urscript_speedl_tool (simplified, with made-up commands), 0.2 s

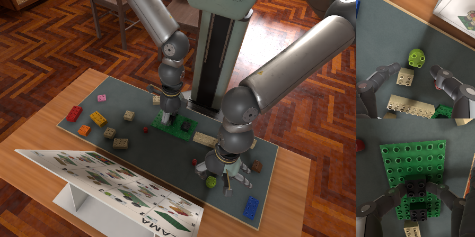R 3 646 479, 1 100 3, 42 -3 90, 25, tips 0 -22 144, 23 87 141, 0 21 146, -23 87 141. L 141 622 243, -1 100 -1, -100 -1 8, 45, tips 0 32 145, 23 -102 129, 0 -31 147, -23 -102 129. Base. Camera 688, 4 80 59, 100 -5 0

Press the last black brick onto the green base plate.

right: speedl(in_tool([0.000, 0.001, 0.026, 0.00, 0.00, 0.00]), a=5)
right: rq_move(235)
right: set_thumb([0.000, 0.000, 0.000])
right: set_index([0.000, 0.000, 0.000])
right: set_middle([0.000, 0.000, 0.000])
right: set_ring([0.000, 0.000, 0.000])
left: speedl(in_tool([0.000, 0.000, 0.000, 0.00, 0.00, 0.00]), a=5)
left: rq_move(163)
left: set_thumb([0.000, 0.000, 0.000])
left: set_index([0.000, 0.000, 0.000])
left: set_middle([0.000, 0.000, 0.000])
left: set_ring([0.000, 0.000, 0.000])
set_base([0.000, 0.000, 0.00])
